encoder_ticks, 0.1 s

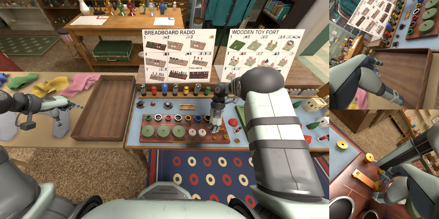R joints 111 0 -20 74 -54 -69 -137, 445 -247 813, 0 0 -100, -98 19 0, 33, tips 13 17 105, 20 63 106, 6 62 105, -8 33 55. L joints 150 11 -59 116 -62 -19 -54, 402 386 975, 0 0 -100, -86 50 0, 61, tips 12 11 103, 13 -89 104, 5 -36 62, -9 -34 55. Torso joints 670. Base. Camera 126 2 1396, 59 1 -80, 2 -100 0
3314,2050,1819,2886,1429,1260,494,33,13,17,105,20,63,106,6,62,105,-8,33,55,3758,2172,1382,3372,1341,1837,1430,61,12,11,103,13,-89,104,5,-36,62,-9,-34,55,670,0,0,2048

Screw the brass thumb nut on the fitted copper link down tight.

3314,2053,1822,2885,1431,1260,499,27,13,21,105,20,57,106,6,58,105,-8,33,55,3758,2172,1382,3372,1341,1837,1430,61,12,11,103,13,-90,104,5,-36,62,-9,-34,55,670,0,0,2048
